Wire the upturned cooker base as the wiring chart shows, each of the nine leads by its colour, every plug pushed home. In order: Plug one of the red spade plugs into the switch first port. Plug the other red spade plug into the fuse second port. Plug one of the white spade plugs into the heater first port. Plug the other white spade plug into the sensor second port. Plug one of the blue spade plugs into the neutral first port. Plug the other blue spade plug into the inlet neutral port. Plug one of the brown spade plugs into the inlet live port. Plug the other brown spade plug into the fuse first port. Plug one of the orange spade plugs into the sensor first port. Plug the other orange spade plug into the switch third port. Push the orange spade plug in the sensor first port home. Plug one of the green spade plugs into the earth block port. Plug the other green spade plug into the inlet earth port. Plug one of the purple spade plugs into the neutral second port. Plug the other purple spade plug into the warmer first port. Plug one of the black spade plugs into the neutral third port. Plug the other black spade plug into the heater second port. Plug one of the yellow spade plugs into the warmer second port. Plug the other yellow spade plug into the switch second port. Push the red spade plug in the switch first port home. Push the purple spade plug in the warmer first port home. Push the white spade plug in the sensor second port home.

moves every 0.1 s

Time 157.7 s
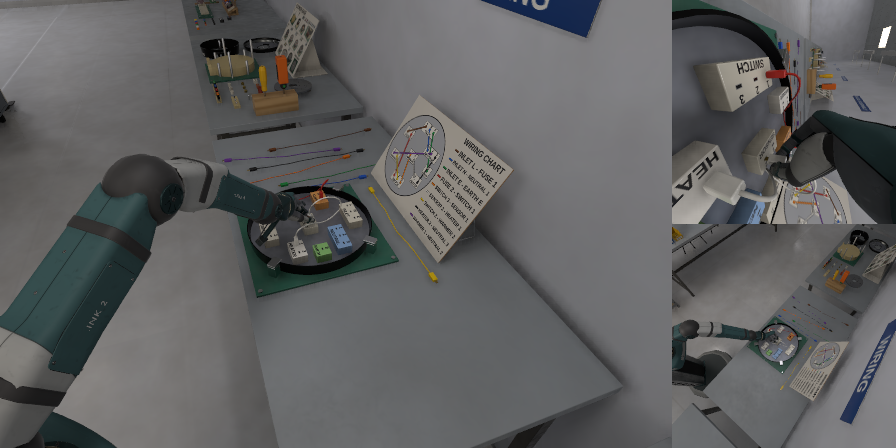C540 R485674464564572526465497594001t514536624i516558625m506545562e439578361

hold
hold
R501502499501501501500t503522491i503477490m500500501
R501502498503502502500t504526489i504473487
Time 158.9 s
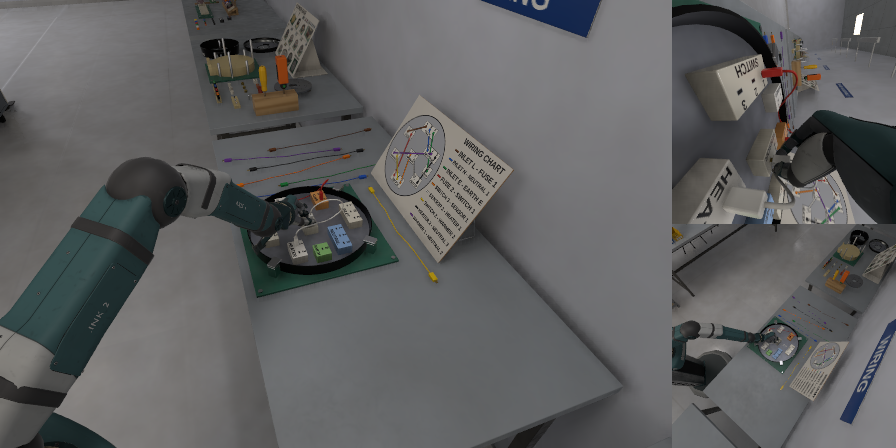C540 R485676464561573531474482595000t510539622i516559626m506545563e440580361

hold
hold
hold
R500503499t508521491i505473488
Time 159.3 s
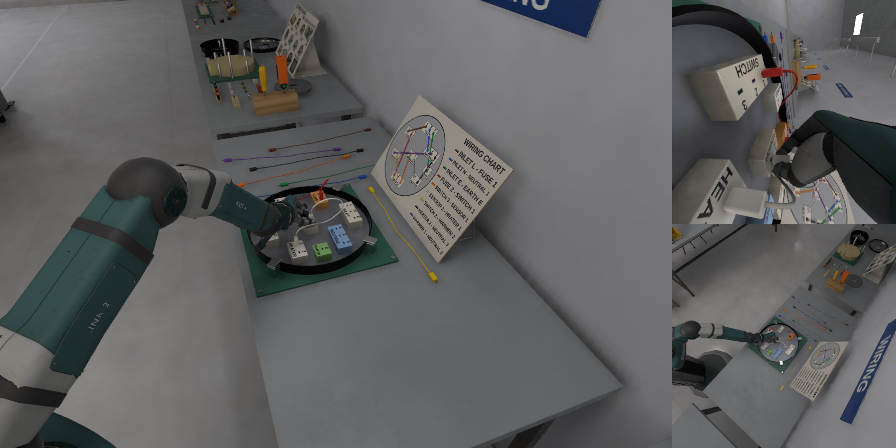C540 R485676464561573531474482595000t510539622i516559626m506545563e440580361

R500502499t507510497i502485494m500501503
R500501500t505497501i500498499m500497507
R500500500498500500500t505492502i500503500m500499506
R500492502490496497500t505492502
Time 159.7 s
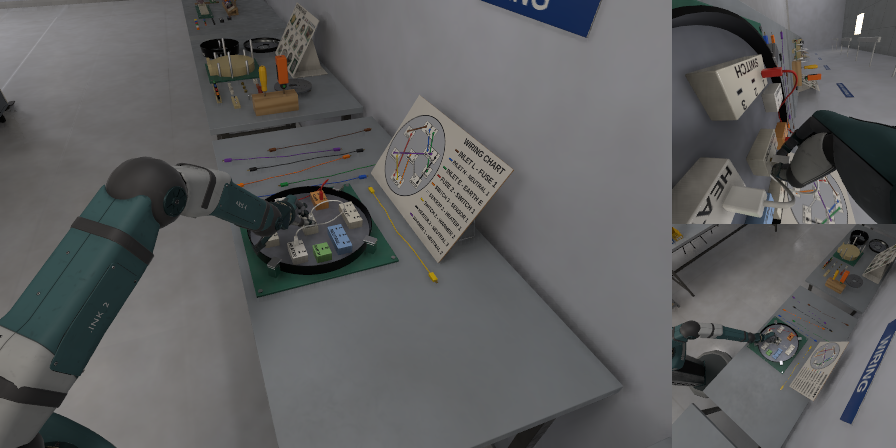C540 R485676463561573530473483595002t513535624i516561626m506543569e440579361

R499483504483492495500t504493501i500503499m500500502
R499481503487494496500t501497500m500500502
R499488501494497499500t499500500i499500500m500500502
R500495500t499501500m500500502
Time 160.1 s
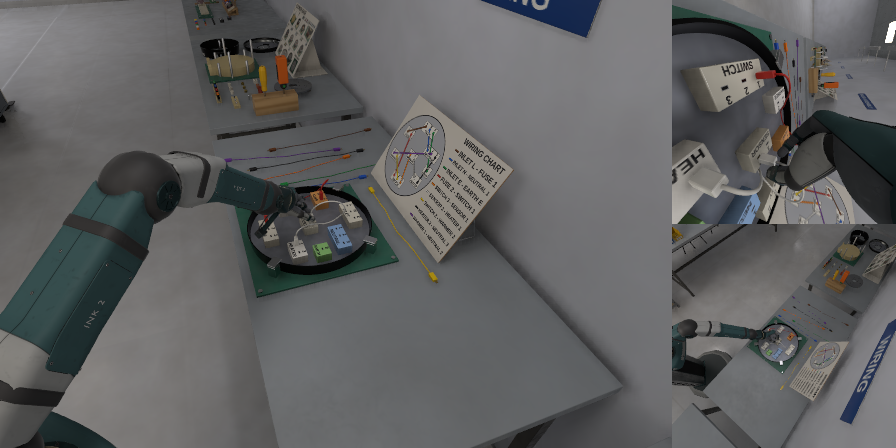C540 R485670464563575523466500594009t516530624i516563625m506544571e439576360

R500498500500500500500m500500502
Ri500499500m500500502
Rm500500502
Rt500506500i501494500
hold
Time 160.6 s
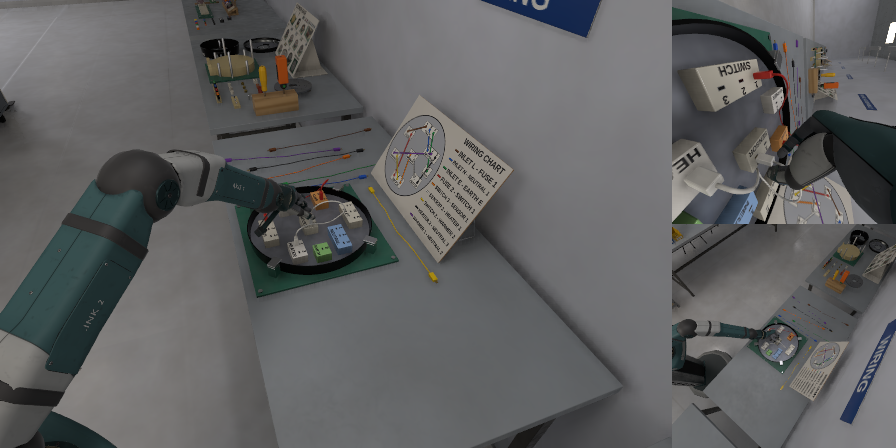C540 R485670464563575523466500594006t515531625i515562626m506543574e439576360

Ri501494500
Rt500505500i501494500
Rt500505500i501494500
Rt500505500i501494500
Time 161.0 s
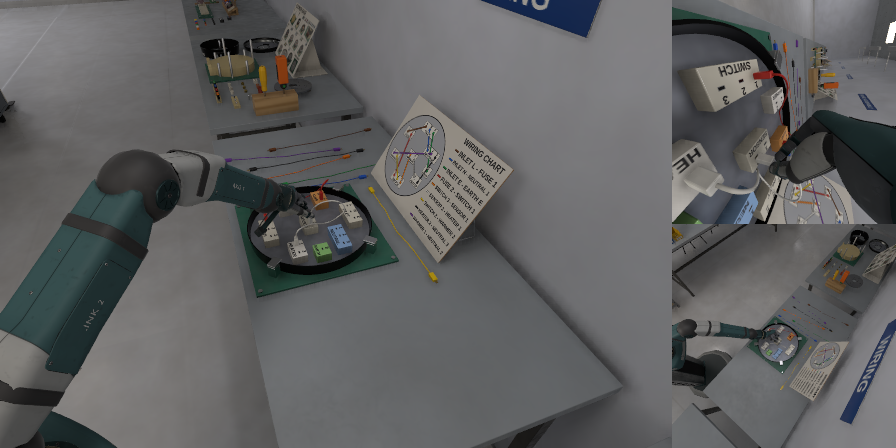C540 R485670464563575523466500594000t515538625i516555626m506543574e439576360

Rt500506499i500499499
Rt500507499
Rt500507499
hold
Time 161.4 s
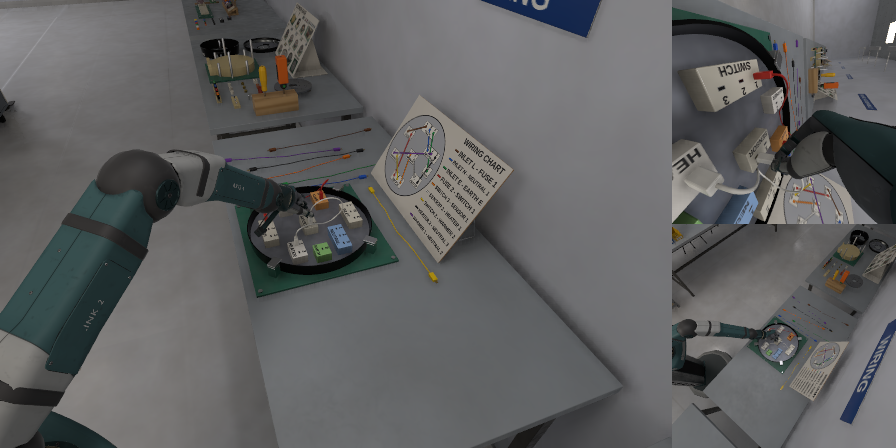C540 R485670464563575523466500594000t515542625i516557626m506543574e439576360

Rt500505499
Rt501503498i501493498
Rt501506498i501490497m500500497
hold
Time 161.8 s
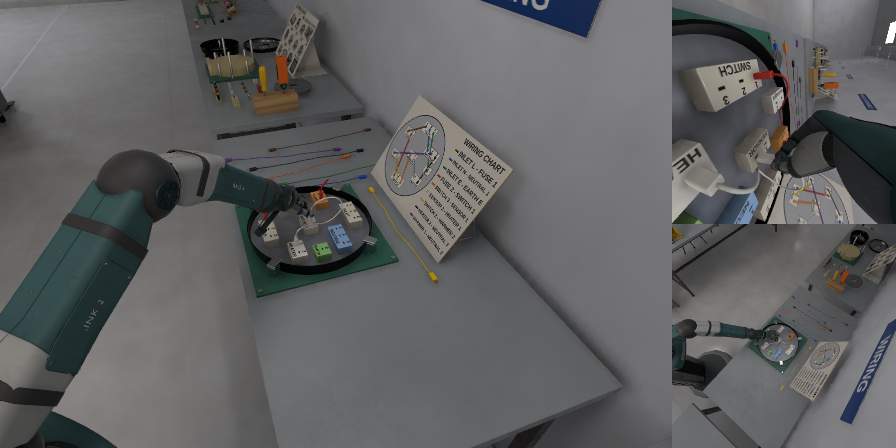C540 R485670464563575523466500594000t515542625i516557626m506543573e439576360

Rm500500497
Rm500500497
Rm500500497
Rm500500497
Rm500500497
Rm500500497
R500502500m500501498
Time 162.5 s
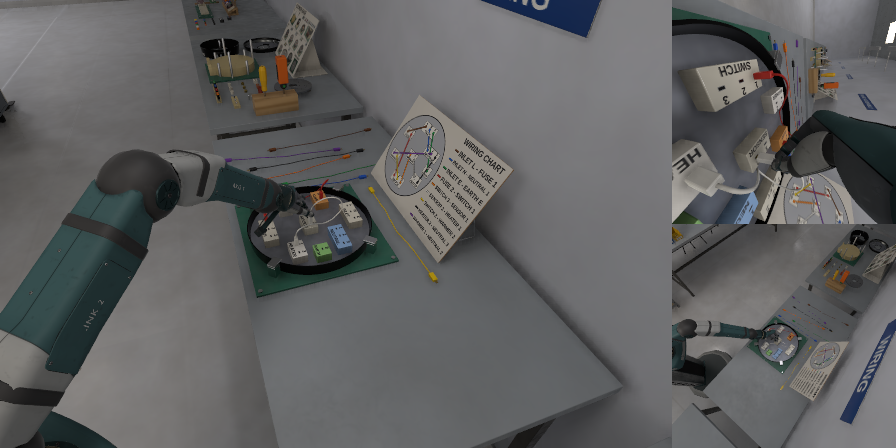C540 R485670464563575523466500594000t515543625i516557626m506544567e439576360

R500505500
R500507499
R500508499500500500500t501507497i502490497m500500499
R500510499t501509497i502488496m500500498
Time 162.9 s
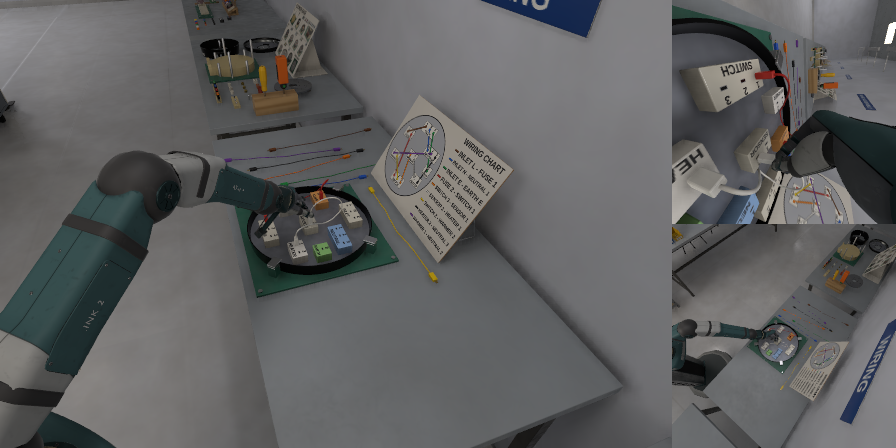C540 R485671464563574523466500594000t514543625i516557626m506545566e439577360

R500510499t501510496i502487495
Rt502512496i503486495m500500498
Rt502513495i503485494
Rt502514495i503484494
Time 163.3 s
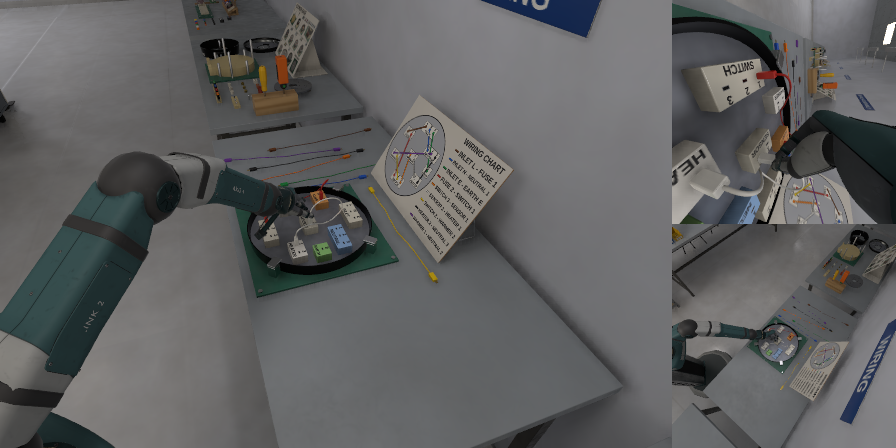C540 R485671464563574524466499594000t515543624i516556626m506545563e439577360

hold
hold
R500506500t502511496i502487495
R500503500t501500499i501496498m500500502
R500501500t501488500i500507499m500499507
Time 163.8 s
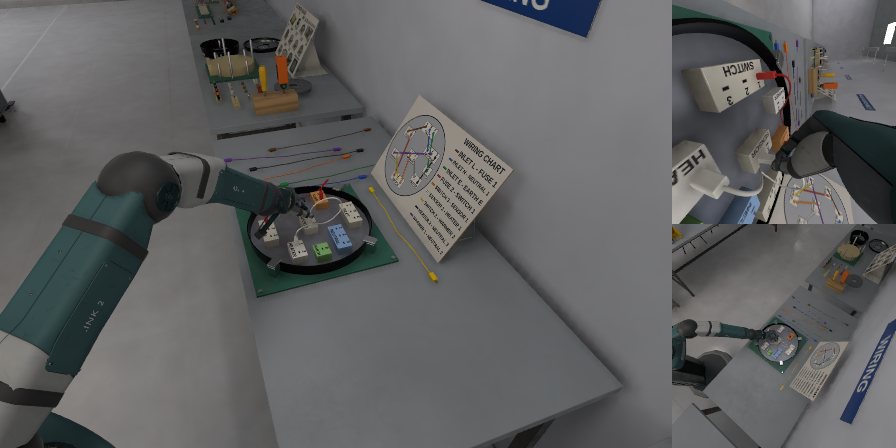C540 R485671464563574523466500594000t515542624i516557626m506545563e439577360

R501500500t500484500i499510499m500499506
Rt501483500i499512500
R500499500t500490500m500500502
R500498500t500497500i499502500m500500502
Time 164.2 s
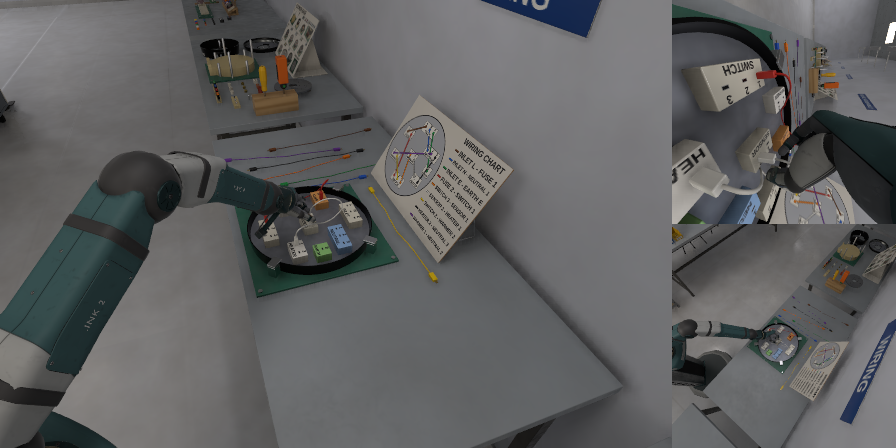C540 R485671464563574523466500594015t515526624i515568625m507544570e439577360

R499498500i500499500m500500502
R497496499t500501500m500500502
R492491498500499500500t500501500m500500502
R486481494500499501500m500500502
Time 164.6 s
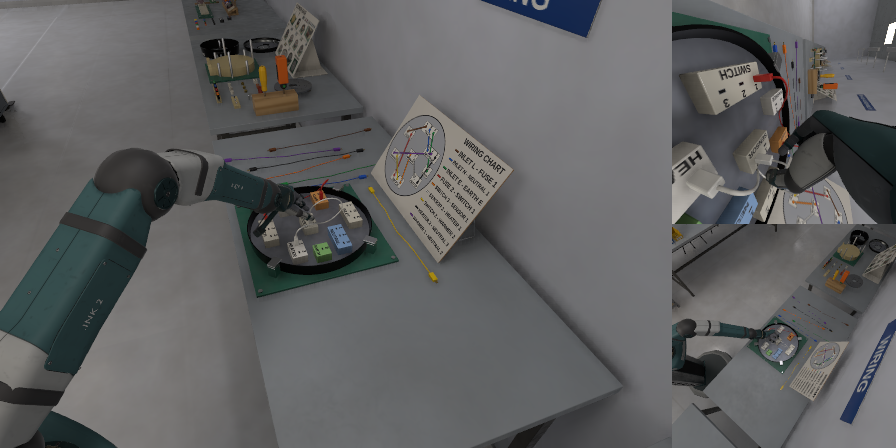C540 R484669464562574523465500594014t515526624i515567625m507543572e438575359

R484473489500500502500m500500502
R497473478499504505500
R513479467498509508500
R527485457497514510500
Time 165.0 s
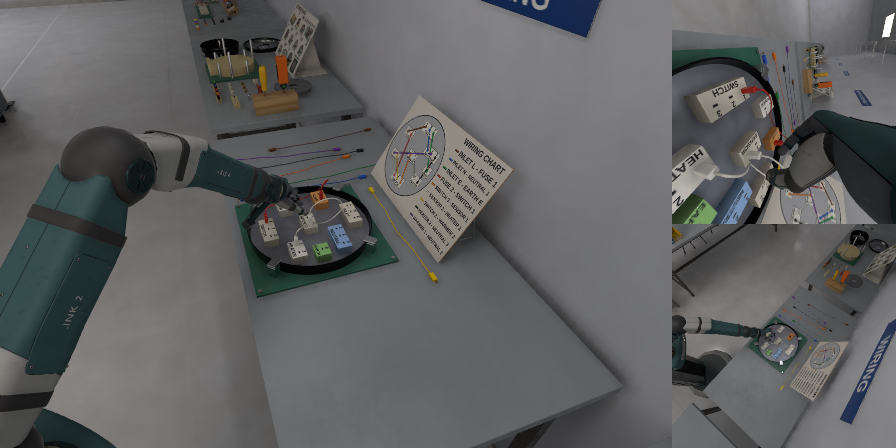C540 R482659455559578520470499595014t515527624i515567625m507543574e436564352

R533489451497516511500
R535490447497517511500
R533491448497517511500
R526492456497514509500
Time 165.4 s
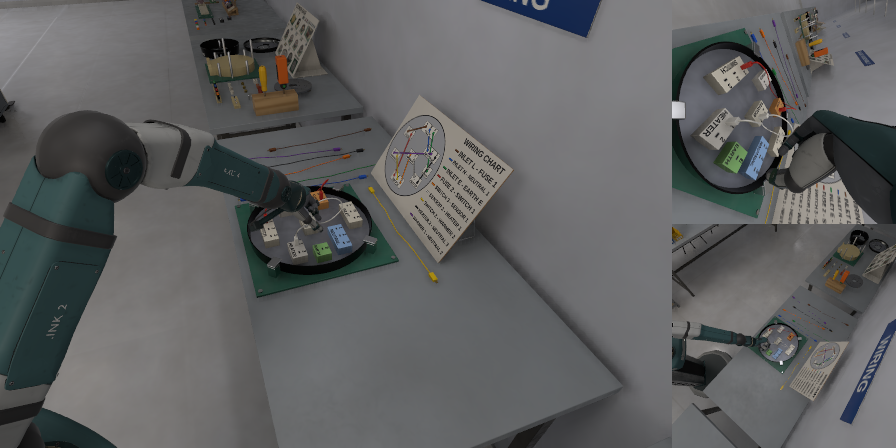C540 R494655434549587504493499600014t515527624i515567625m507543574e440554342

R519495467497510507500
R511498481498506504500
hold
hold
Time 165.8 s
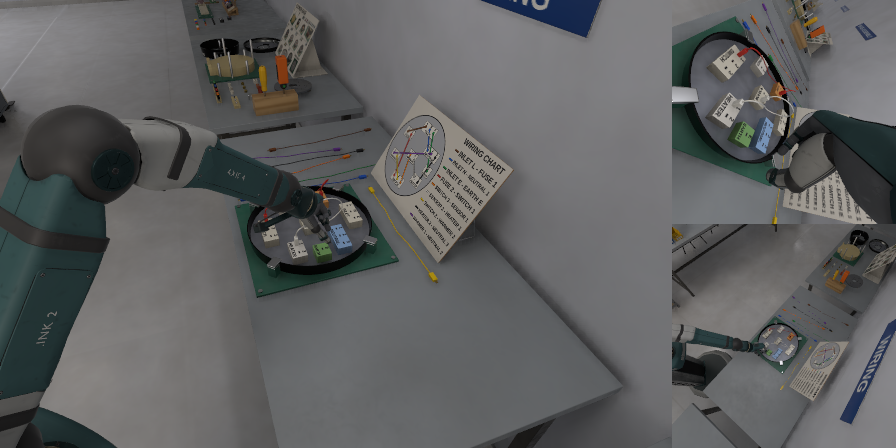C540 R498654425543590498503501600014t515527624i515567625m507543574e441551338

hold
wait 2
B500500501
B500500509
B500500525
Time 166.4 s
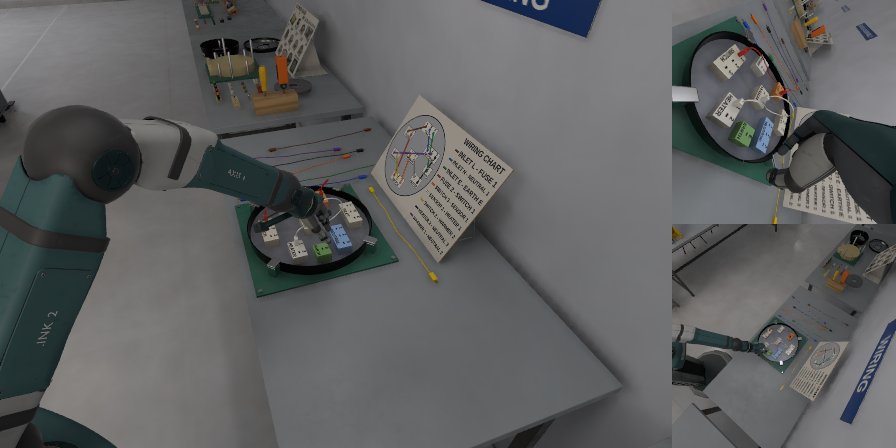C540 R498654426543590498502501600014t515527624i515567625m507543574e441551338

R499499500 B500500543
R498499500 B500500557
B500500566
R500500500 B501500570
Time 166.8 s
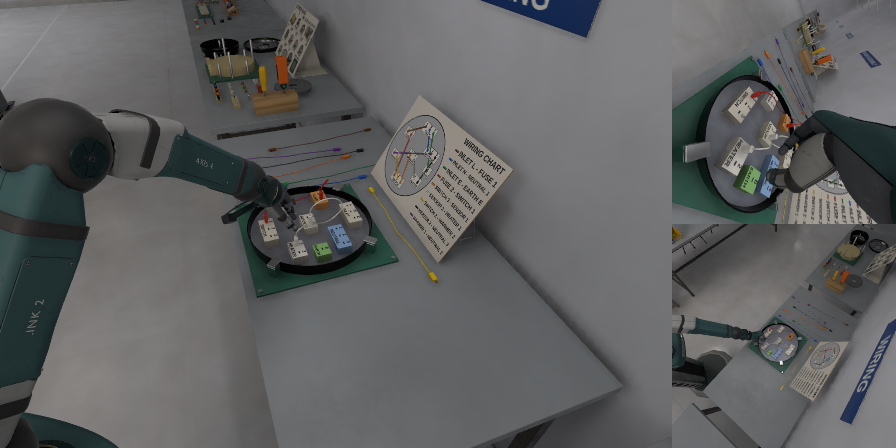C540 R474654438543590504487501599014t515527624i515567625m507543574e431551342

B501500568
B501500560
B501500547
B501500530
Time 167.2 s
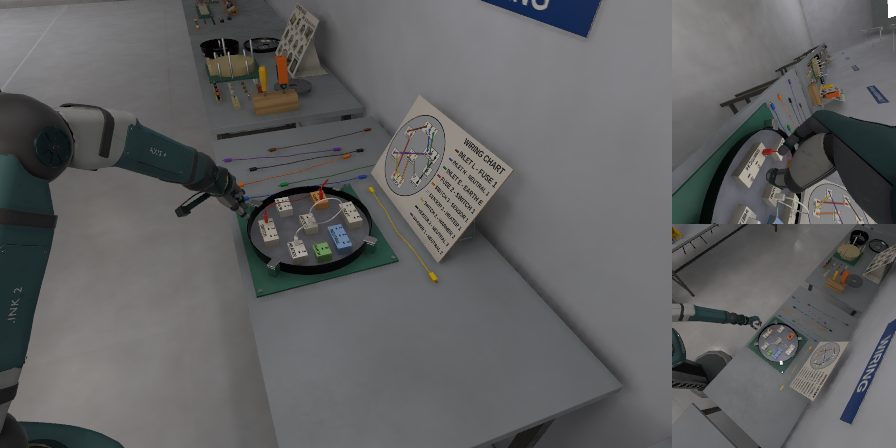C540 R445654447542590512470501595014t515527624i515567625m507543574e419551345

B502500514
R501500500 B508500506
B519500509
B532500519
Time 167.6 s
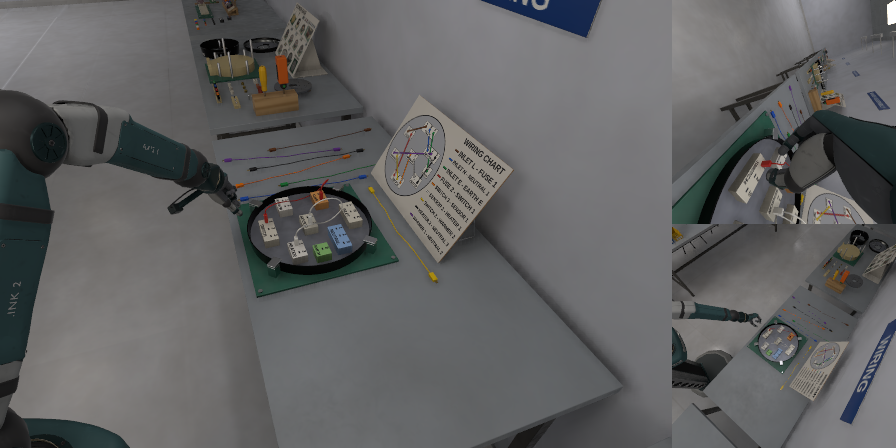C540 R442653450541590513469501595014t515527624i515567625m507543574e418551349

B543501530
R499501501 B553502537
B560503541
B566504542
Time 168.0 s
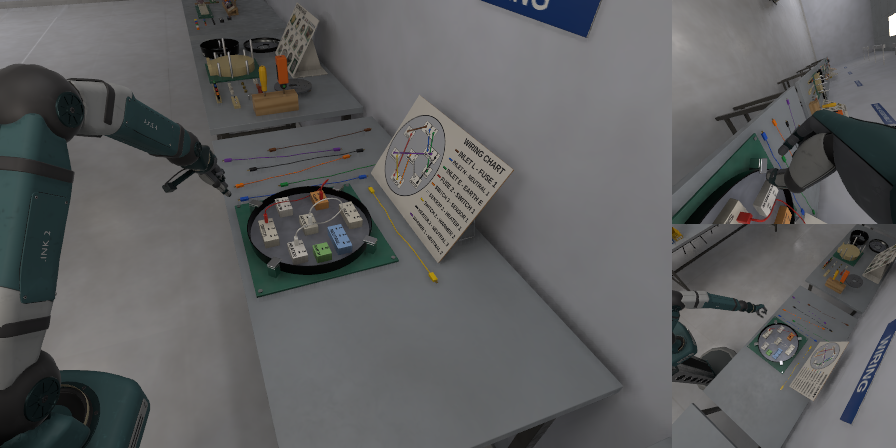C540 R428653473540590516461501592014t515527624i515567625m507543574e411551370

B568504541
B568504539
R500500500 B565504536
B559504533
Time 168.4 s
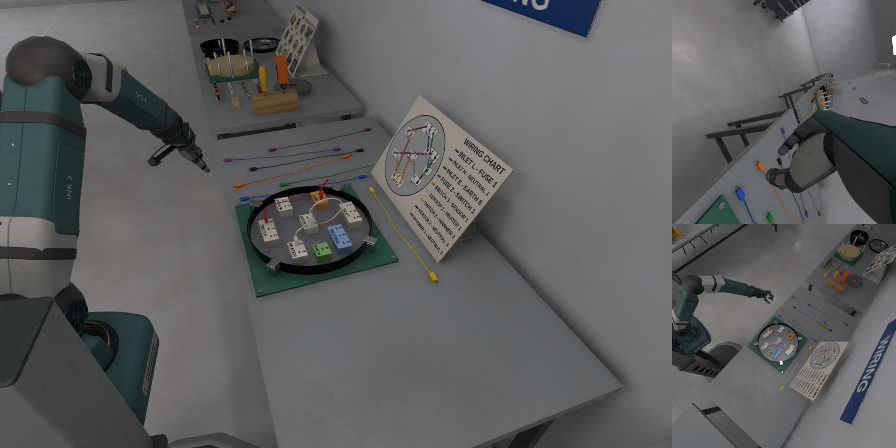C540 R405654502538590520452501588014t515527624i515567625m507543574e400551398

B552503527
B542503520
B530502513
R501499499 B517502506
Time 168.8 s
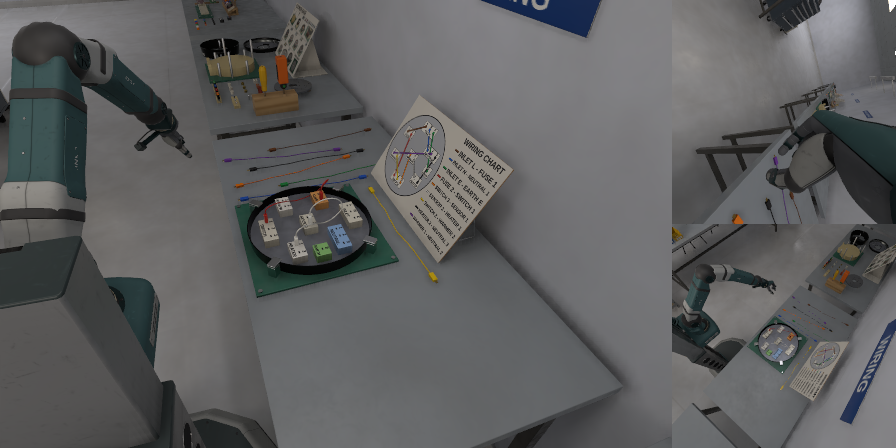C540 R389654520537590522446502584014t515527624i515567625m507543574e391551415

hold
hold
hold
hold
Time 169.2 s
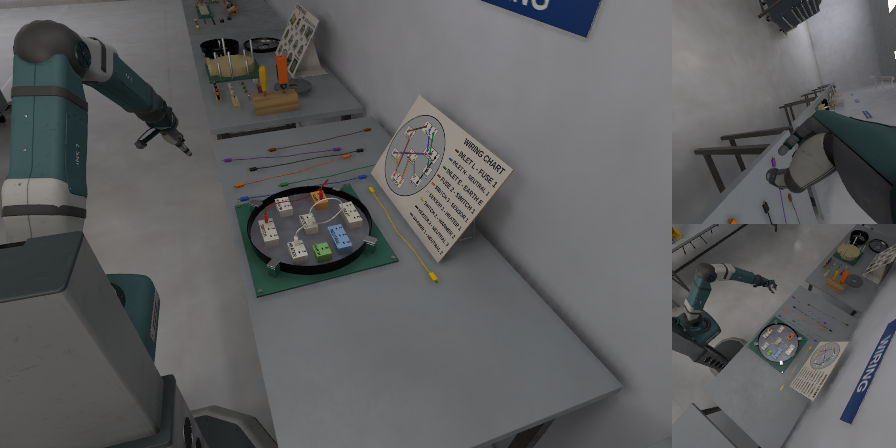C540 R389654521537590522446501584014t515527624i515567625m507543574e391551417

hold
hold
R510504497500502500500 B500500500
R522510494500504500500
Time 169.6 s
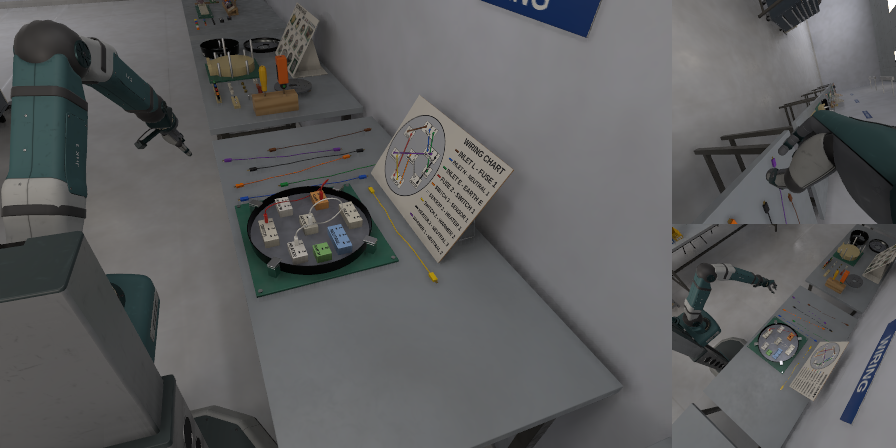C540 R390654521537590522447501585014t515527624i515567625m507543574e391551417

R536517489501506500500
R546521485501508499500
R552523481501509499500
R553524479501509499500
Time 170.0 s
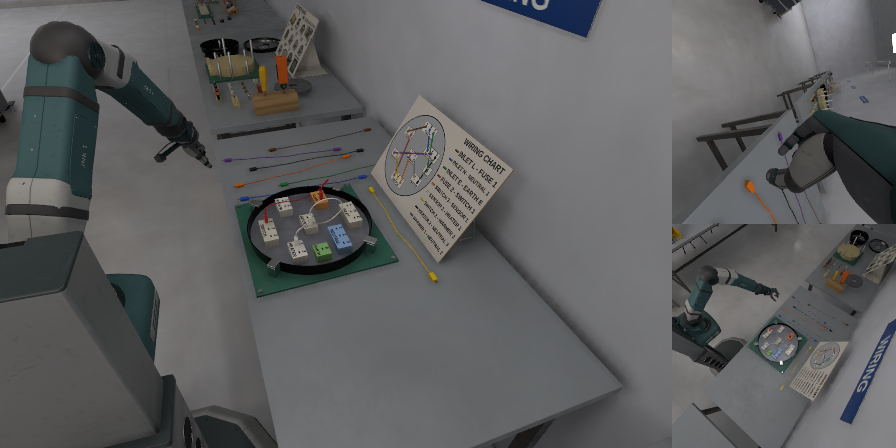C540 R407662515540590519456500590014t515527624i515567625m507543574e398552417

R550525478501509499500
R545526479500508499500
R533529486500506499500
R521530493
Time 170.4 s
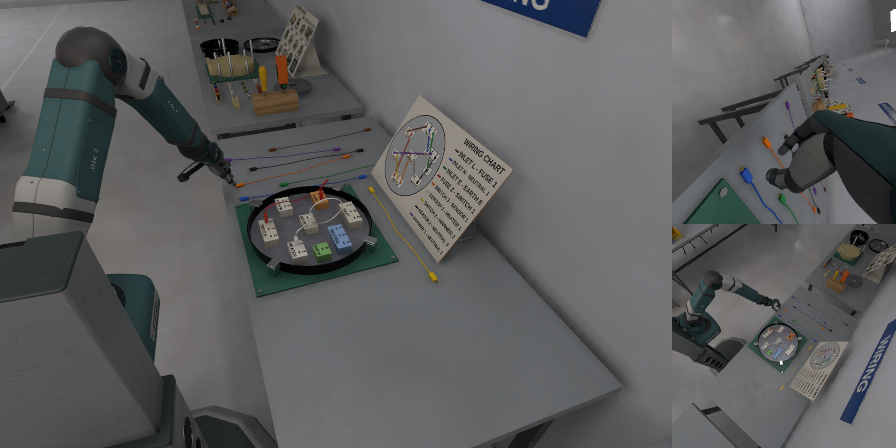C540 R425673507542589515466500594014t515527624i515567625m507543574e405555419

R511527497500502500500
R506520499
R503510500
R501503501
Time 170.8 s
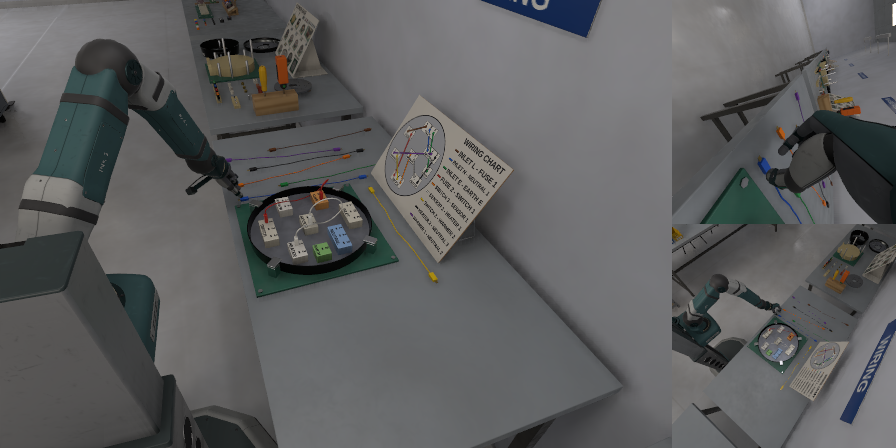C540 R428682506543589514468500595014t515527624i515567625m507543574e407560424

R500500500
hold
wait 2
R503505501500500500500t500502500i500499500
R506510501500501500500t500506499i500495499m500500499
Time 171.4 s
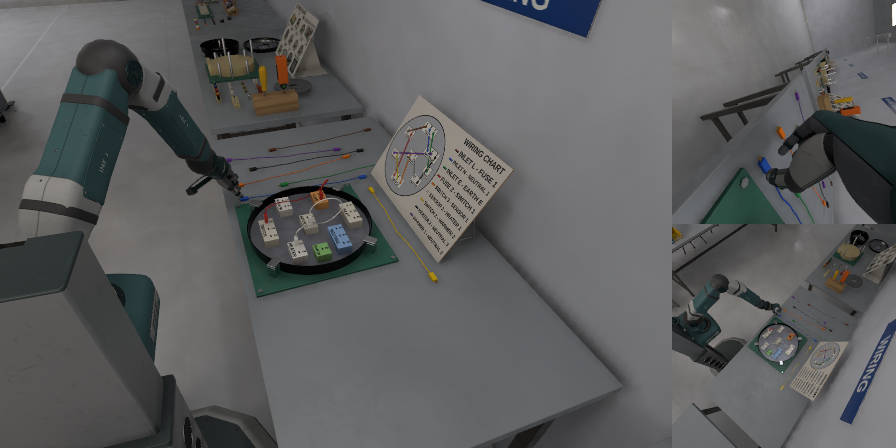C540 R428682507543589515468500595013t515527624i515567625m507543574e407561424

R507514502t500502500i500499500m499500500
R506515501t501506499i501494499m500500499
R503513501t500499500i500500501m500500501
R501510500501500500500t500505499i500495499m500500499
